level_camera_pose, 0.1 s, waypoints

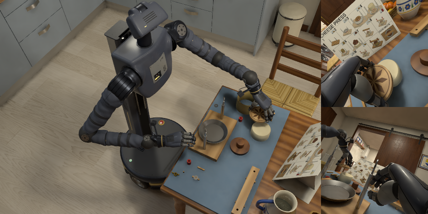R 50 1387 842, 80 58 13, 60 -79 -16, 14, tips 15 32 124, 22 60 125, 4 61 125, -12 62 122, -28 64 109. L 417 1406 988, -3 100 -6, -71 2 70, 96, tips 15 9 124, 21 -103 125, 4 -102 125, -13 -98 122, -27 -92 108. Base. Camera 2295, -6 79 60, 100 8 0
R513847461580558513560421484014t500500500i500500500m500500500r500500500l500500500 L604851497497600494429502570096t500500500i500500500m500500500r500500500l500500500 B500500500

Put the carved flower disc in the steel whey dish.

R523839433576564513563432463013t500501500l500499500 L577848487497600495422501562082t499465503i499518504m501515500r500505500l499495498 B500500501
